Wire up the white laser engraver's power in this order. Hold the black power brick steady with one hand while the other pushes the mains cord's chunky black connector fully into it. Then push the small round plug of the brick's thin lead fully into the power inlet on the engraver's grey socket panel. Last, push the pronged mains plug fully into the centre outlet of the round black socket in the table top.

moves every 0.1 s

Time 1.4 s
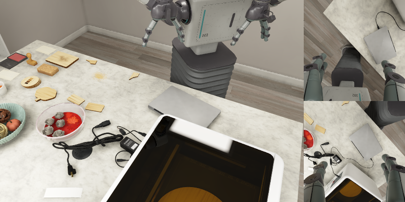C543 R508610454500600500596500529126t500425646i512574647m488574647e457568532 L598619472500600500404500471126t500575645i512426647m488426647e677575520

R501498502 L501499502
R501501501 L501501501e499506496
R501506501e503504499 L501506501e501516492
R501513500e505509500 L501514500e503528487
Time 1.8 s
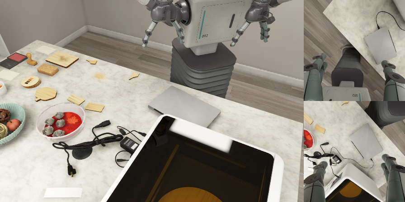C543 R508612454500600500596500529126t500425646i512574647m488574647e457569532 L598621472500600500404500471126t500575645i512426647m488426647e678578519

R502519500e505516500 L502521500e504536485
R502526500e503522498 L502526500e504539484
R501526500e502523498 L501526501501500500500e504537485
R500522501500500500500e502522498 L500522501e502532487
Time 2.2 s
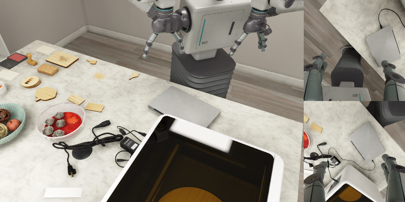C543 R508623452500600501596499529126t500425646i512574647m488574647e458577532 L598632471500600501404500471126t500575645i512426647m488426647e680593513

R500520503e502523497 L500521502500500500500e502531488
R500520503e502523497 L501520502e503530488
R501519502e502522497 L501519502e502529489
R501519501e503522496 L501520501e502529488
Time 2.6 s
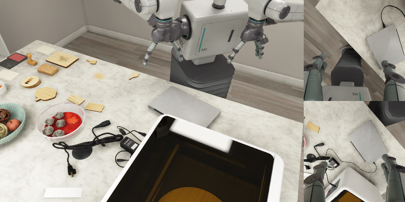C543 R508632453500600501596499529126t500425646i512574647m488574647e458587532 L598641471500600501404500471126t500575645i512426647m488426647e681605508

R501517501501500501500e503522496 L501518501e501528489
R501520502e502524496 L501520502e501530488
R501520502500500500500e502526497 L500519503e501530487
R500519502e502526499 L500519502e501531487
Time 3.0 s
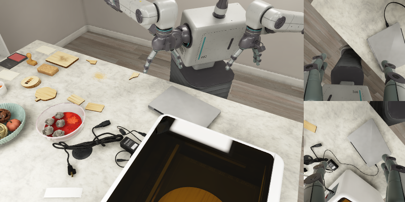C543 R508640452500600501596500529126t500425646i512574647m488574647e459597531 L598650471500600501404500471126t500575645i512426647m488426647e682617504

R500518503e502526499 L500519502e501531486
R500518504e503526499 L501519503e500532486
R500514504e504526499 L500514504e499530486
R500508504499500500500e505520500 L500508504499500500500e497525487
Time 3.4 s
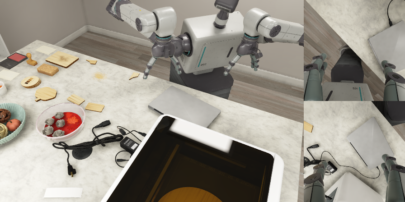C543 R508648453500600501596500529126t500425646i512574647m488574647e460608532 L598657471500600501404500471126t500575645i512426647m488426647e682629498

Re504509501 L500501504e497515492
R500497504
hold
R501500502
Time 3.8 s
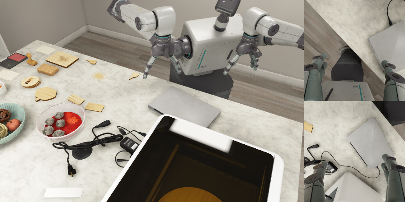C543 R508647454500600500596500529126t500425646i512574647m488574647e460611534 L598657472500600500404500471126t500575645i512426647m488426647e682633497

hold
R501501499t500503500i500498500m500498500 L501501499t500497500i500503500m500503500
R499502498500499501500t500508500i500492500m500492500 L498501499499503501500t500492500i500509500m500509500
R497505497499497502500t500512500i500488500m500488500 L493501500496506502500t500488500i500512500m500512500e501495502
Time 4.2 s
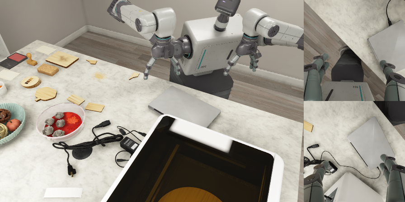C543 R507649453500600500595500530119t500431646i512568647m488568647e461610533 L597658471499600499404499474119t500569646i512433647m488433647e681633496

R495511493497495503500t500510500i500489500m500489500 L487502499493510503500t500489500i500511500m500511500e500491504
R492515489496493504500t500508499i500490499m500490499 L483504497491513505500t500492500i500511500m500511500e501487507
R490519485496491504500t500506500i500489500m500489500 L479506495490517506500t500494500i500511500m500511500e501491505
R490520484497491505500t500505500i500489500m500489500 L479506494489518506500t500495500i500511500m500511500
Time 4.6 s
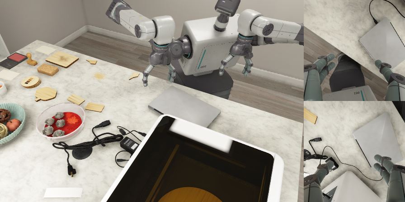C543 R503655448495600495592507540095t500442646i512554647m488554647e459613531 L589660469491599488401490494094t500558646i512447647m488447647e682628499

R490521483496491505500t500506500i500488500m500488500 L477506494488519507500t500494500i500511500m500511500
R490520484496491506500t500507500i500489500m500489500 L478506495489518507500t500493500i500510500m500510500
R489519485495491506500t500508500i500490500m500490500 L478505495489518507500t500492500i500504500m500504500
R489520485496491505500t500509500i500495500m500495500 L478505495489518506500t500491500i500504500m500504500
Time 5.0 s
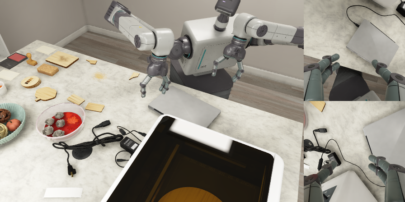C543 R499664440488599489585516550073t500450646i512541647m488541647e457615528 L579662466477594476404482522076t500550646i512456647m488456647e681632497

R489520485496491505500t500509500i500496500m500496500 L478506495489518506500t500491500
R489519484496491505500t500509500 L478506494488518507500t500497500i500506500m500506500
R490520484495490505500t500500499i500496500m500496500 L477507494488518507500t500502500i500501500m500501500
R490520484495490505500t500509499i500490499m500490499 L478506494489518507500t500498500
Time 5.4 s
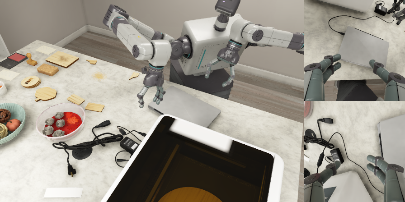C543 R494673433483597481576525560062t500457645i512537647m488537647e455618525 L569665463462588470415480548069t500546646i512460647m488460647e681637495

R489520485495491506500t500501500i500499500m500499500 L477506495489518507500t500492499i500505499m500505499
R489520485496491506500t500502500i500503500m500503500 L478506494488518507500t500499500i500499500m500499500
R490520484496491505500 L478506494488519507500t500500499
R490519484496492505500 L478506493488519507500
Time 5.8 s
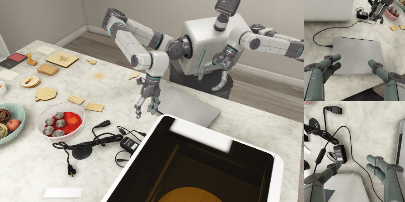C543 R489682426479594474566533568059t500461645i512537647m488537647e453621523 L559668461446578469433482572066t500542645i512460647m488460647e681645492

R492519484497493504500 L477506493489518507500
R494517485498495503500 L478506493489518506500
R496517484498496502500 L478506494489518506500
R496516484498497502500 L478506494488518507500t500500501
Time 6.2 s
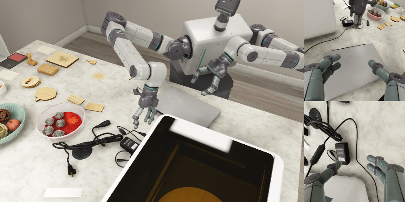C543 R486690419477593470559538571060t500461645i512538647m488538647e452624519 L549671458432568473455490589066t500542645i512459647m488459647e678655489

R497515485498497502500 L479505494489517507500
R498513486498497501500 L480505494490516506500
R498510490499498501500 L485503496492512504500
R499506494499499501500 L491502498495508503500
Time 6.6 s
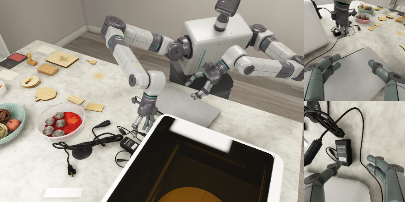C543 R485696413476592468556540572060t500461645i512538647m488538647e452627514 L541673455423560480474499597066t500542646i512459647m488459647e674665487

L496500500497504502500
hold
hold
hold
hold
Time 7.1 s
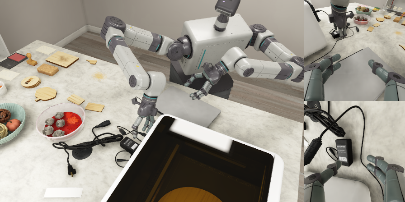C543 R485696413476591467556541572060t500461645i512538647m488538647e452627513 L541673455421559481476500597066t500542646i512459647m488459647e674667487

hold
R500498502 L501498502
R501497503 L501497503
hold
hold
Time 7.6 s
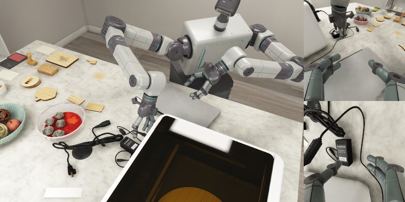C543 R485696413476591467556541572060t500461645i512538647m488538647e452627513 L541672455421559481476500597066t500542646i512459647m488459647e674667487

R500498501
L501499501
R499499500
R497501497501500499500
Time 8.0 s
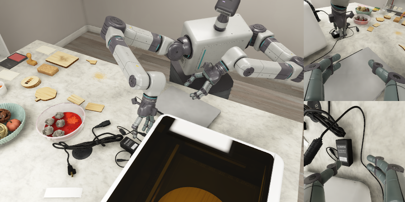C543 R485696413476591467556540572060t500461645i512538647m488538647e452627513 L541673455421559481476500597066t500542646i512459647m488459647e674667487

R493504492
R489507486502500498500
R487509483504500497500
R486511483505500495500
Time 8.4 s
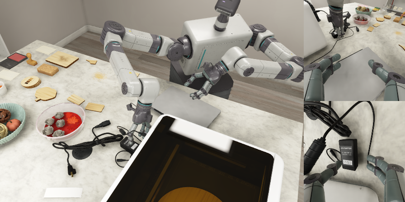C543 R480700406480594472558535574060t500461645i512538647m488538647e451631509 L541673455421559481476500597066t500542646i512459647m488459647e674667487

R488511486506500495500
R491510490507500494500
R495509495508500494500
R498506498506500495500
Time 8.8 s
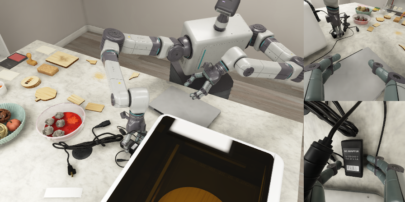C543 R476705402488598482560522577060t500461645i512538647m488538647e451637502 L541673455421559481476500597066t500542646i512459647m488459647e674667487

R499503500504500497500
hold
hold
hold
Rt500505500i500495500m500495500
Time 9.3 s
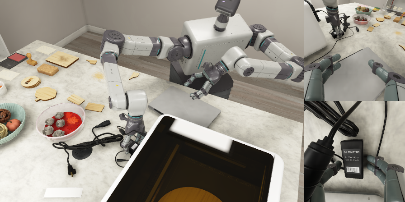C543 R476705402490598484560519577060t500461645i512538647m488538647e451638501 L541672455421559481476500597066t500542646i512459647m488459647e674667487

hold
Rt500505500i500495500m500495500
Rt500505500i500495500m500495500
Rt500505500i500495500m500495500
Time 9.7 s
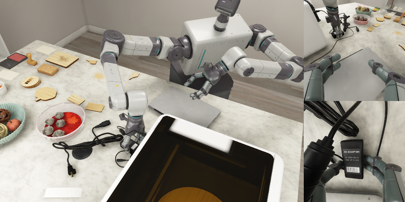C543 R476705402490598484560519577049t500466645i512532647m488532647e451638501 L541673455421559481476500597066t500542646i512459647m488459647e674667487

Rt500505500i500495500m500495500
Rt500499500i500495500m500495500
Rt500504499i500497499m500497499
Rt500516496i500489497m500489497
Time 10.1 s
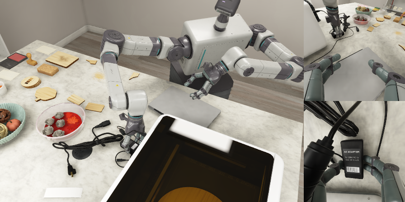C543 R476705402490598484560519577045t500467646i512529647m488529647e451638501 L541673455421559481476500597066t500542646i512459647m488459647e674667487

Rt500526492i500483495m500483495
Rt500528490i500480494m500480494
Rt500528490i500479494m500479494
hold
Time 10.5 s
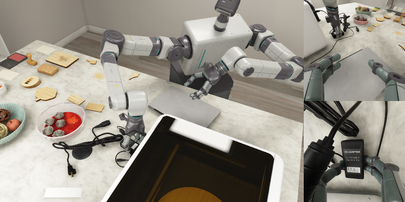C543 R476705402490598484560519577041t500470645i512528646m488529646e451638501 L541673455421559481476500597066t500542646i512459647m488459647e674667487

hold
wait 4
R502496504499500501500 L499500501
R503494506 L497501500
R506489510498499501500 L494503500
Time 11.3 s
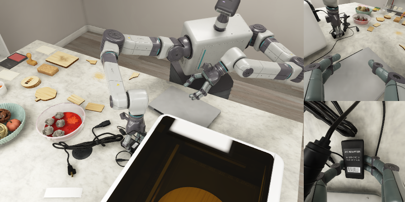C543 R477705403489598483560520577041t500471645i512529647m488529646e451637501 L540673455421559481476500597066t500542646i512459647m488459647e673667487

R509485513498498501500 L491505499
R512481518499496501500 L489506499
R514479522500493500500 L488506498
R515480526501489499500 L488506497
